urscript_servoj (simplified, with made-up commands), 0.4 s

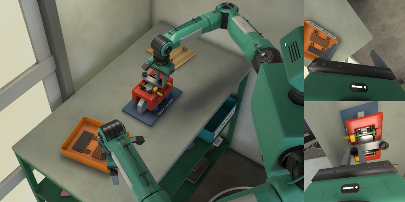R joints 58 77 -59 118 83 -93 168, 472 -422 170, 0 0 -100, 78 -63 0, 23. L joints 82 18 -77 81 80 -98 61, 653 46 202, 0 0 -100, 0 100 0, 110. Torso joints 674. Base. Camera 545 810 1415, -2 -67 -74, -100 3 0
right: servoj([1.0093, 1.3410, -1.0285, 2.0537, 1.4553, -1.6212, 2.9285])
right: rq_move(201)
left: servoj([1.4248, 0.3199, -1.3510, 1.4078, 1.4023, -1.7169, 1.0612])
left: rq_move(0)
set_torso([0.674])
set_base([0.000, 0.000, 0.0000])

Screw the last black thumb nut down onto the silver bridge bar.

right: servoj([1.0075, 1.3416, -1.0291, 2.0591, 1.4466, -1.6190, 2.8766])
right: rq_move(178)
set_base([0.000, 0.000, -0.0004])
